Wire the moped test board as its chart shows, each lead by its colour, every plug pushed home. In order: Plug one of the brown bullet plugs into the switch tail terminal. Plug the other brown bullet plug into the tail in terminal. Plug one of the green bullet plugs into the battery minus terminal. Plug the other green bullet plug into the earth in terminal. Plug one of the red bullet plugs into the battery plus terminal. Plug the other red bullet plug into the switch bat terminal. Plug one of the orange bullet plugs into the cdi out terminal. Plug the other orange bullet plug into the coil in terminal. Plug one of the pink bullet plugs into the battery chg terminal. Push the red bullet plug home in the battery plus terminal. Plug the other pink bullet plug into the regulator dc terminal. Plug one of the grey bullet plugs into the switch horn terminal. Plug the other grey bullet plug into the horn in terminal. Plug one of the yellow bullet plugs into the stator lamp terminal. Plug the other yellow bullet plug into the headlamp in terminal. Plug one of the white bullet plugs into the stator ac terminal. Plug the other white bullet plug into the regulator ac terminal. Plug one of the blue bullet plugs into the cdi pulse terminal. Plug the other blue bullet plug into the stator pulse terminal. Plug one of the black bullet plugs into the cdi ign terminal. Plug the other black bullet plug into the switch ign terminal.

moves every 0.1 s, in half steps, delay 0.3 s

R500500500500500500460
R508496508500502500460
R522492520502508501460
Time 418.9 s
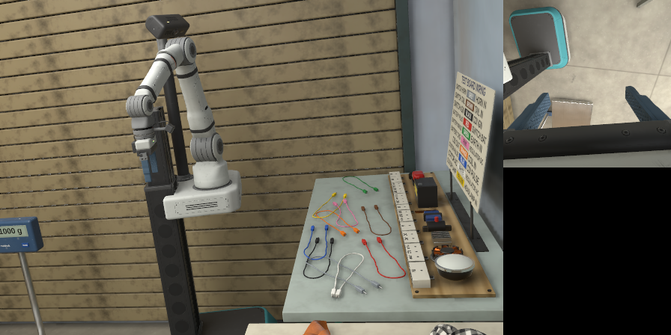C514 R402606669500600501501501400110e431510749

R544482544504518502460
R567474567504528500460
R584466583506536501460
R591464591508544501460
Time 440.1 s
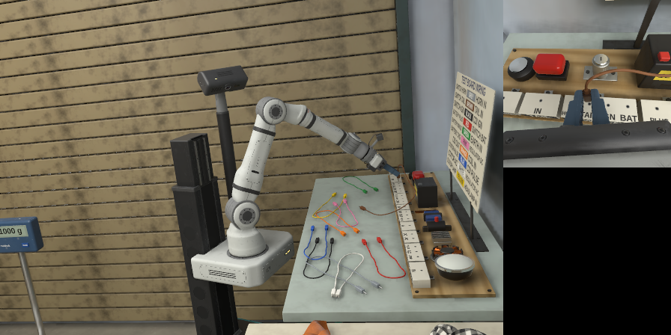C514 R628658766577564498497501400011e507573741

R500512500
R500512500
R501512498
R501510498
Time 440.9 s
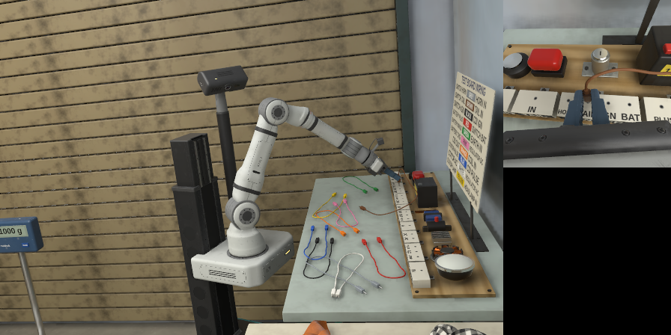C514 R629663766577564498497501400011e509574742

R500514500
R500518500
R500518500
R503520499499500502500
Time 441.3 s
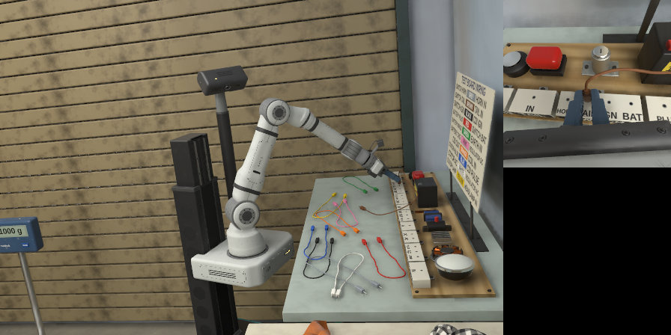C514 R629664766577564498497501400011e510575742

R503524499
R503526499
R504530500
R504528500
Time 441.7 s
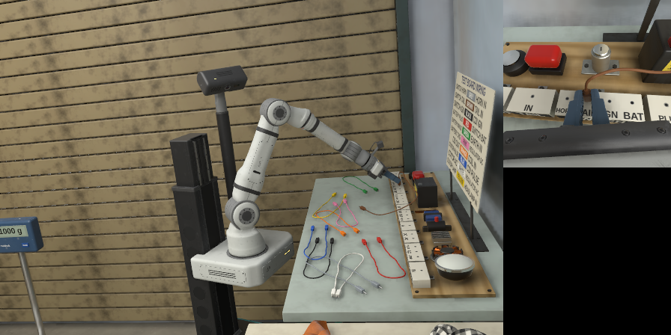C514 R629666766578563498497501400011e511575742

R505532498
R507538499
R507542499
R504504500499500502500
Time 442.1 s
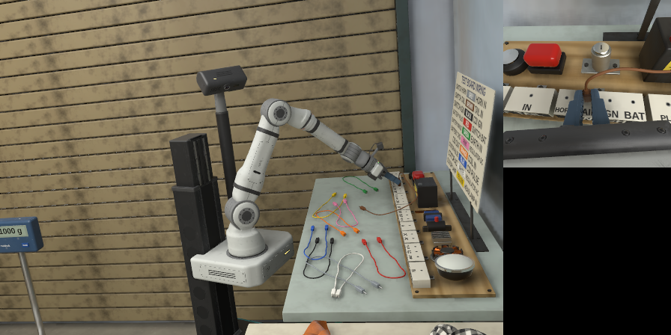C514 R629667766578562498497501400011e512576743

R503504499499500506500
hold
hold
hold
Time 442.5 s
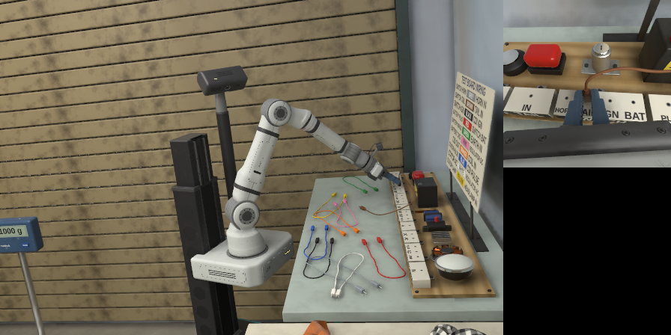C514 R629667766578562498497500400011e512576743

hold
R500500500500500500500
hold
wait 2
R500500500500500500510
